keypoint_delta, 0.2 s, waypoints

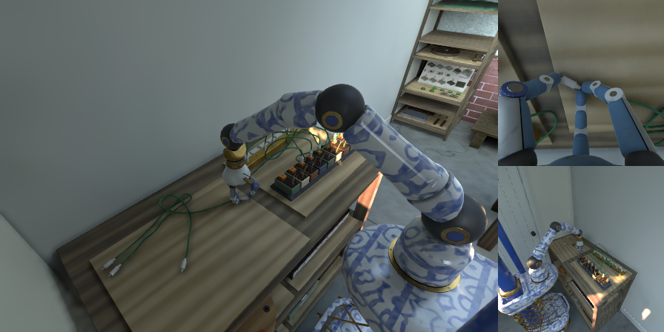R -58 667 657, 0 100 1, -98 0 -19, 25, tips 0 -43 145, 9 5 147, -8 5 147. Base. Camera 1537, -2 63 78, 100 3 0

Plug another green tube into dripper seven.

R500501500504500501496500499t500491506i498499499m501499499 B500500500
